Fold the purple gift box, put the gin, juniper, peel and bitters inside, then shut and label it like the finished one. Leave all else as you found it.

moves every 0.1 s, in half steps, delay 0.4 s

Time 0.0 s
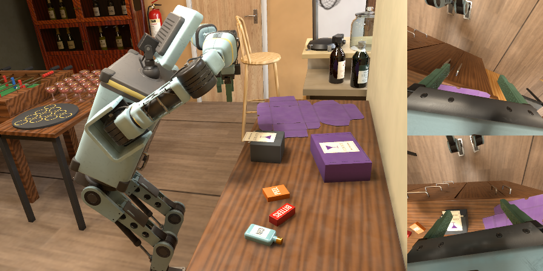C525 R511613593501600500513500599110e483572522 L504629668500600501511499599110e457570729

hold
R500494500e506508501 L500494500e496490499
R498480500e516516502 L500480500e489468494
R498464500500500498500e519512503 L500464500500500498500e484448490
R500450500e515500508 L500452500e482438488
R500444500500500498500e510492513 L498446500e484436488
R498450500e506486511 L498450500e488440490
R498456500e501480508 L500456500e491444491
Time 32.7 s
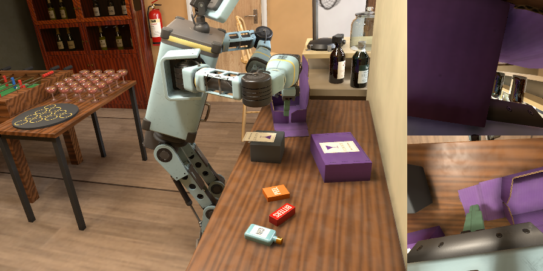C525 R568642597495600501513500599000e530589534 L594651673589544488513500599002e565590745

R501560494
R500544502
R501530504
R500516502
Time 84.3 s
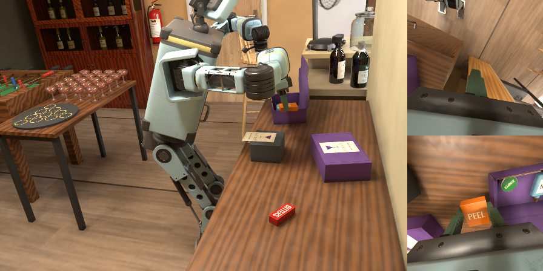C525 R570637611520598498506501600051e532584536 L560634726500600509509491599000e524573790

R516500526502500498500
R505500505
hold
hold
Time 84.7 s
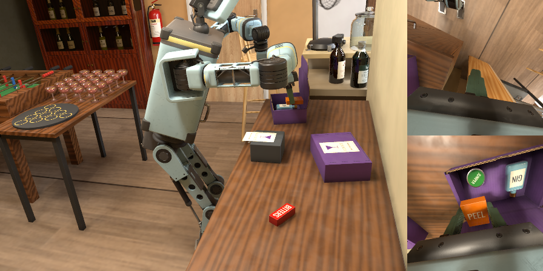C525 R581638632520598497510501600051e547584558 L560634726500600509509491599000e524573790

hold
R502544498500502500500
R502586498
R502590498
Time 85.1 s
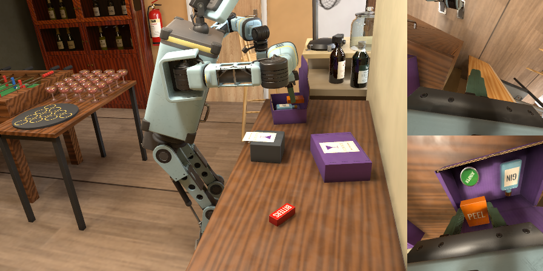C525 R582639634521598498510500600051e549585561 L560634726500600509509491599000e524573790

R502566500e498530502
R498544500e498516502
R498526500500500500505
R500514500
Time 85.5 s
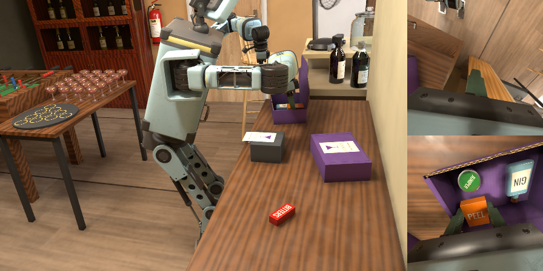C525 R583652634521598498511500599051e549593561 L560634726500600509509491599000e524573790

hold
hold
hold
hold
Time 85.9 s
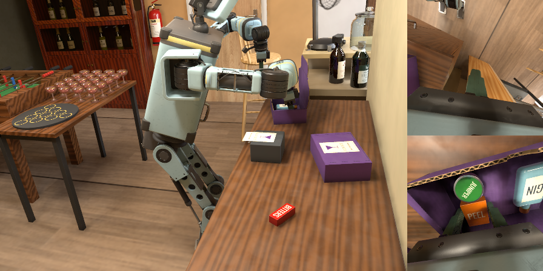C525 R583659634521598498511500599056e548595562 L560634726500600509509491599000e524573790

R500472500
R500438498
R502408498
R501392496500500500490e497440492
R496394474500496500500e488440475
R490414447500492500500e475454451
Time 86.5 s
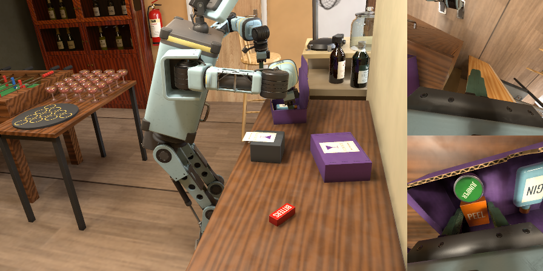C525 R582657634521598498511500599056e549594562 L560634726500600509509491599000e524573790

R483450414500490500500e456478423
R480480390500488500500e439496404
R476500380500486502500e429510401
R477504382498484502500e422510406
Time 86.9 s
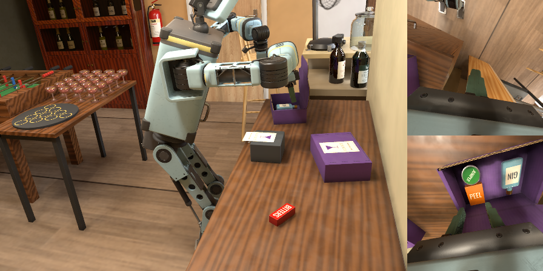C525 R582633630521598498509500600046e545581555 L560635726500600509509491599000e524573790

R477500384498484500500
R475502384500486500500
R473506383500486500500
R471510383500486500500
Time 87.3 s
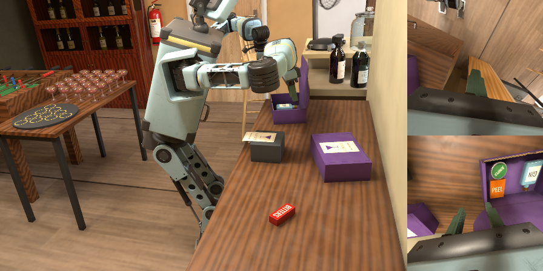C525 R578629609521598500500500600046e534581539 L560635726500600509509491599000e524573790

R469516387498486500500
R469518387498486500500
R467518388500484500500
R467518388500484502500
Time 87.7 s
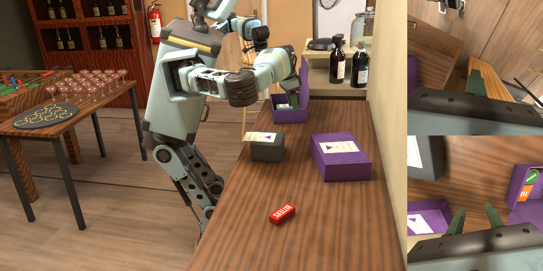C525 R572629583521598503489500599046e514584521 L560634726500600509509491599000e524573790

R467520386500486502500
R467520386498486500500
R467518388498484500500
R467518388500484500500
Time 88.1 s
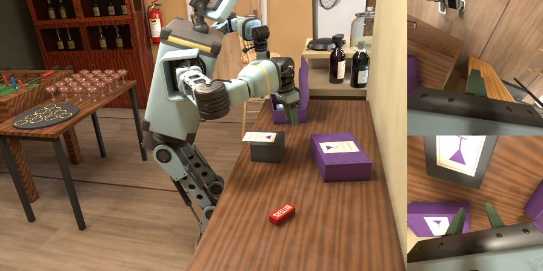C525 R564634555520598505476500597046e485588511 L560634726500600509509491599000e524573790

R467520386500486500500
R469518385500486500500
R469518387498484500500e470504500
R467518388498484500500e478506499
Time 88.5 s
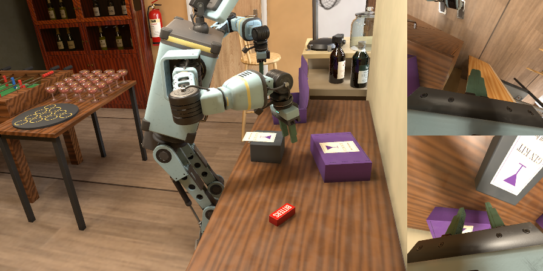C525 R557637533519598507467500594046e472588509 L560634726500600509509491599000e524573790

R467518388500486500500e490504499
R467518386500486498500e500500498
R467522386498484500500e512500498
R467520388498484500500e526502498
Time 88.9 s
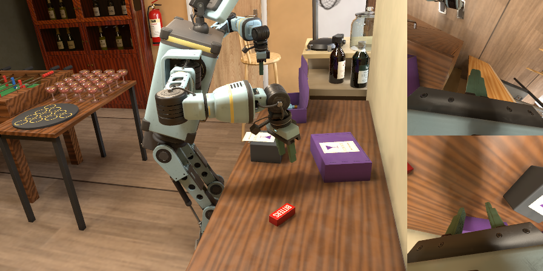C525 R549642505518598510455499589046e462589510 L560635726500600509509491599000e524573790

R470518391498486500500
R474516403498488500500
R483510438498492500500
R494506473498496500500
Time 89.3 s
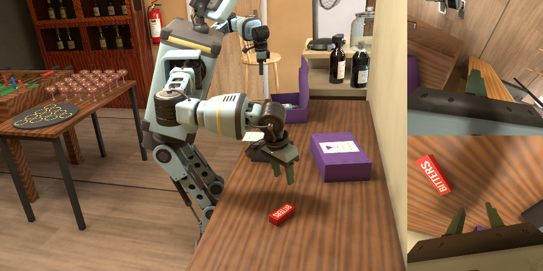C525 R541646480517598512445500584046e464589510 L560634726501600509509491599000e524573790

R501502492
hold
R500500500
hold
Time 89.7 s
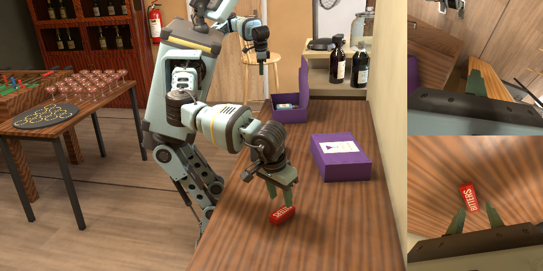C525 R536649463517598513439500579046e471590509 L560634726500600509509491599000e524573790

R500506500500498500500
R502532498502496502500
R504558497502494502497
R504552497
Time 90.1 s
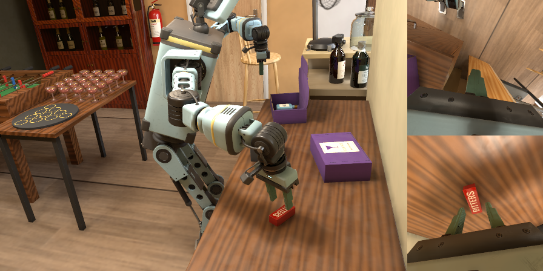C525 R536649462517598512439500579046e472590509 L560634726500600509509491599000e524573790

R502532500500498500497
R500512500
R500504500498500500497
R500500500
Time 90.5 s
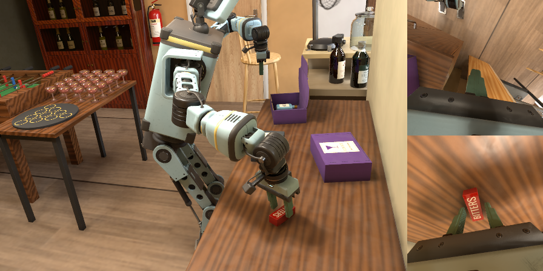C525 R536657462515598514436499577043e475591510 L560634726500600509509491599000e524573790

R500500500500500500497
hold
R500500500500500500497
hold
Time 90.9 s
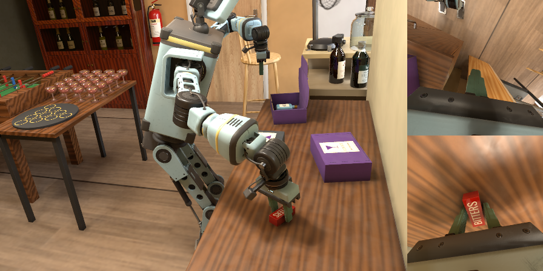C525 R536660462515598513436500577037e476592510 L560634726500600509509491599000e524573790

R500500500500500500497
hold
hold
hold
